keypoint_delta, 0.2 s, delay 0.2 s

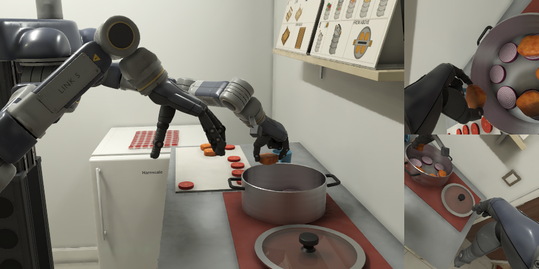R -34 219 737, 0 100 0, 98 0 22, 96, tips 15 -12 123, 21 106 124, 4 106 125, -13 107 122, -28 104 102. L 182 356 1108, -7 91 42, -99 0 -17, 32, tips 15 -14 124, 15 -79 125, 6 -44 66, -10 -41 60, -21 -40 54. Base. Camera 490, -1 25 97, 100 2 0

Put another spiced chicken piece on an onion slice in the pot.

R500500501t500500500 L501501485515500502486499497t500494499i500505500m500500500r500500500l500500500 B500500500
